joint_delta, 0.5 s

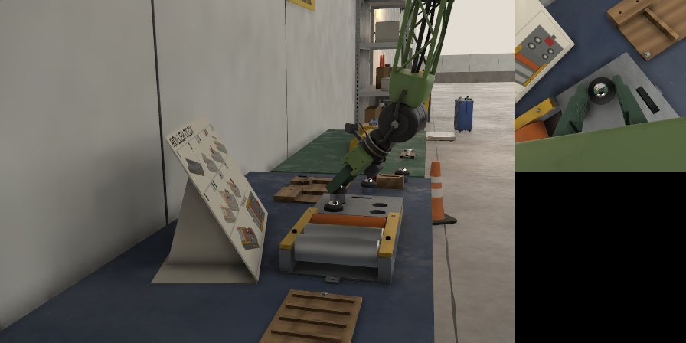R joints 1 44 122 156 31 8, 889 28 80, 67 19 -72, 28 -96 0, 44. Torso joints 694. Base. Camera 4 896 384, 79 -57 -21, -59 -81 -3

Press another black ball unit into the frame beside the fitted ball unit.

R502523502508529489492 B500500500
